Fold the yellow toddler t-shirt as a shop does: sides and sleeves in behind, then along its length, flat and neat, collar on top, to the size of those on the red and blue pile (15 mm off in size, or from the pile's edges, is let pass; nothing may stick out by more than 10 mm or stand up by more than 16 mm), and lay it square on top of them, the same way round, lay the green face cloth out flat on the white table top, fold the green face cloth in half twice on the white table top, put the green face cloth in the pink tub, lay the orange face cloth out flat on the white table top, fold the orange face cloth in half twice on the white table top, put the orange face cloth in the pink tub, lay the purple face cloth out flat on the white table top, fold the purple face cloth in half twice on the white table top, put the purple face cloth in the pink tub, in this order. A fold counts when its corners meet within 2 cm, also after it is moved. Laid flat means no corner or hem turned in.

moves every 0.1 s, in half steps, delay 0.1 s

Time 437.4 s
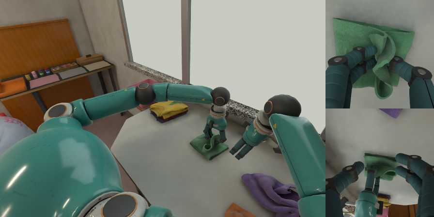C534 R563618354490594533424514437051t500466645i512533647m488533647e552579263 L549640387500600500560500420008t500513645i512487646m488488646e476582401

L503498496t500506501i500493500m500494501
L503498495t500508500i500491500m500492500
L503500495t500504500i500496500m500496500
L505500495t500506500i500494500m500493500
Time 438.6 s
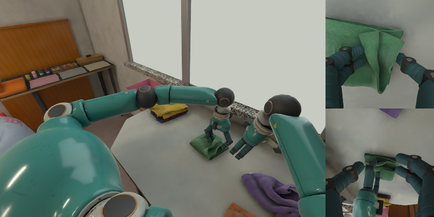C534 R563618354490594533424514437051t500466645i512533647m488533647e552579263 L552640383500600500560500420049t500534646i512467646m488467647e478582395

L503498495t500503500i500496500m500496500
L505498495t500506500i500494500m500494500
L505498495i500495500m500495500
hold
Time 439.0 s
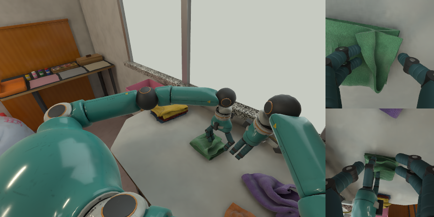C534 R563618354490594533424514437051t500466645i512533647m488533647e552579263 L553639382500600500560500420060t500539646i512462646m488462647e479582392

hold
hold
hold
hold
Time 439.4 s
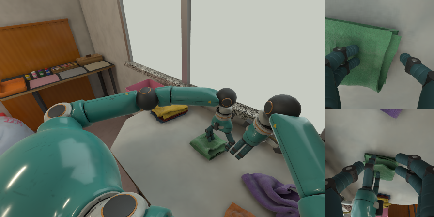C534 R563618354490594533424514437051t500466645i512533647m488533647e552579263 L553639382500600500560500420065t500542646i512459646m488459646e479582391

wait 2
L500492502t500501500i500499500m500499500
L497484504t500502500i500498500m500498500
L497480505
L496482507t500503500i500497500m500497500
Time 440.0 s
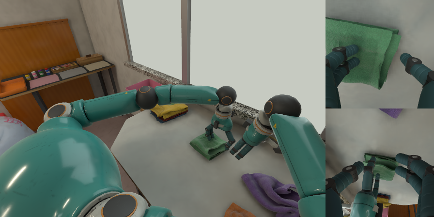C534 R563618354490594533424514437051t500466645i512533647m488533647e552579263 L552637383500600500560500420067t500543646i512458646m488458646e479581392

L498486510500502500500
L497492514500504500500t500503500i500497500m500497500
L496496520500506500500
L497498524500506500500t500502500i500498500m500498500
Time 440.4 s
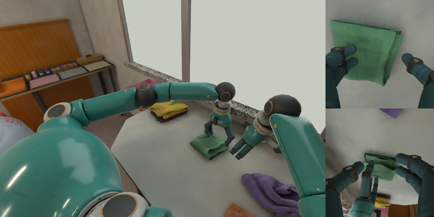C534 R564618354490594533424514437051t500466645i512533647m488533647e552579263 L552634385500600500558500419073t500546646i512456646m488456646e478579394

L499498526500506500500
L499498526t500502500i500498500m500498500
L499500526500504500500
L500504522
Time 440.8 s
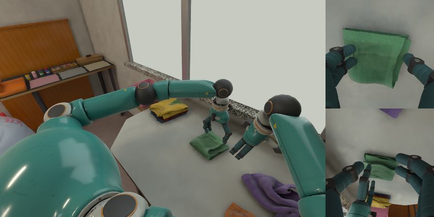C534 R564618354490594533424514437051t500466645i512533647m488533647e552579263 L551634391500600500555500417076t500547646i512454646m488454647e477579397

L500516512
L499528504
L500532500
L500526500
